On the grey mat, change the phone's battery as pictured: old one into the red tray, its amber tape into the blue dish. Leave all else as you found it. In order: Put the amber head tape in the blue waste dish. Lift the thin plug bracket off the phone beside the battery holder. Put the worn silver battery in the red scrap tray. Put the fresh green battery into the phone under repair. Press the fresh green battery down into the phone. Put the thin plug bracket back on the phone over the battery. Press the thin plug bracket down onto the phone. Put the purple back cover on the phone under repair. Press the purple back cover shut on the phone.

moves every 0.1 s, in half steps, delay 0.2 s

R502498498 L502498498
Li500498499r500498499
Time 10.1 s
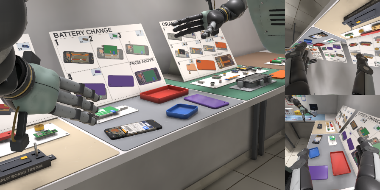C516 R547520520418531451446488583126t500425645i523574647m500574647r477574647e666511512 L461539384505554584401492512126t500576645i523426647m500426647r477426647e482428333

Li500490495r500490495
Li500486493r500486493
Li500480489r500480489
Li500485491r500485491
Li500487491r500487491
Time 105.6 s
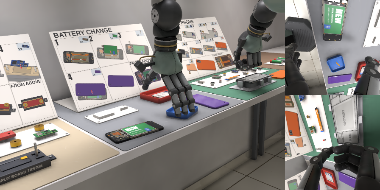C516 R597555539480587546546549426000t500500645i523511608m500511608r477511608e683468512 L517559449495599514445485582126t500594633i523409635m500409635r477409635e462461410

L583480549530500492500t500499500i500500501m500501500r500501500
L573478543535502491500t500499500e529512537
L573486543529502490500t500501500
L578498548513502488500
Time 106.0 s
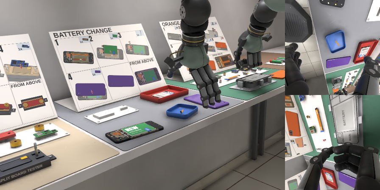C516 R598555539480587546546549426000t500500645i523511608m500511608r477511608e683468512 L538555463498594533444472578126t500591634i523409636m500410636r477410636e472463426

L583506559505502489500
L580508567502502490500
L559508566506500493500
L526504557509500496500e513528505
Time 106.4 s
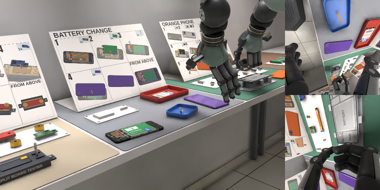C516 R598555539480587546546550426000t500500645i523511608m500511608r477511608e683468512 L556554475506589545442466574126t500592634i523409636m500410636r477410636e482468436

L502500537509500498500
L495498515
L495498503
hold
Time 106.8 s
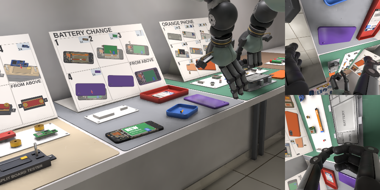C516 R598555539480587546546549426000t500500645i523511608m500511608r477511608e682468512 L563556488509587549441465573126t500592634i523409636m500410636r477410636e487473440

hold
hold
hold
hold
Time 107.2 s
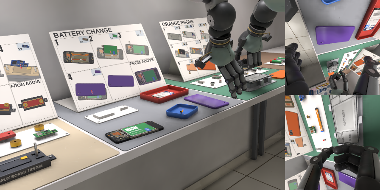C516 R598555539480587546546550427000t500500645i523511608m500511608r477511608e683468512 L563556488509587549441465573126t500592634i523409636m500410636r477410636e486473440

hold
hold
L499498496
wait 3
L492512510485500503500
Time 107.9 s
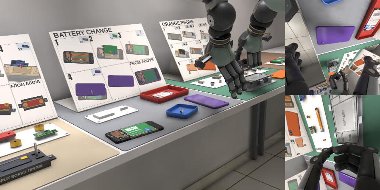C516 R598555539480587546546550426000t500500645i523511608m500511608r477511608e683468512 L563556488509587549441465573126t500592634i523409636m500410636r477410636e486473439

L483524523470500506500
L482528527463500508500
L485528523461500508500
L486530519462498506500
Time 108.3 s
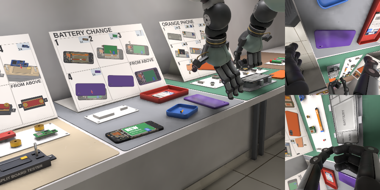C516 R598555539480587546546550427000t500500645i523511608m500511608r477511608e683468512 L560560491506593536442474577126t500592634i523409636m500410636r477410636e489472442

L486534517464498506500e557490537
L489538514470500508500e565488539
L489538514476500507500e559498529
L492534508487500503500
